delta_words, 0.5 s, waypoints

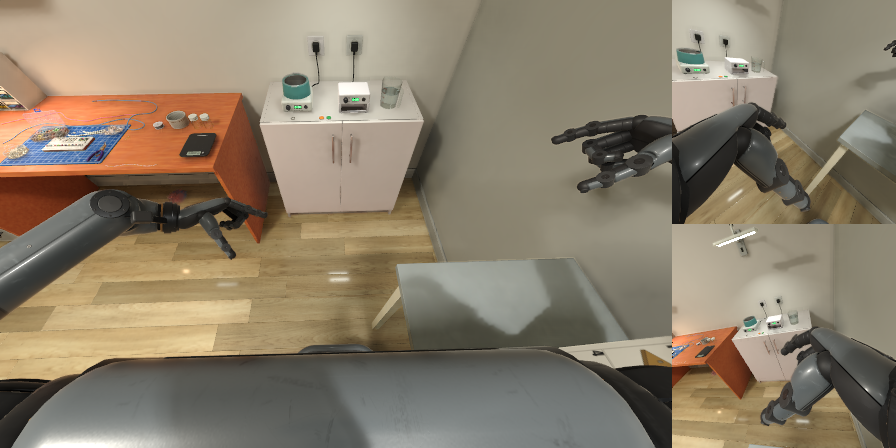R 394 249 288, -76 64 12, 15 0 99, 58, tips 16 -4 124, 28 97 125, 6 44 75, -13 40 66. L -209 447 273, 70 64 -30, -40 1 -92, 70, tips 17 13 122, 29 -103 125, 6 -43 75, -13 -41 67. Base. Camera 610, 0 83 55, 100 0 0

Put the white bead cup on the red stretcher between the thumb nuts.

R right 1 away 1 tipaway 0t500501500i499500500m500500500r500500500 L down 1 away 2 tipaway 0 open 1t500500500i500498500m500500500r500500498 B500500416
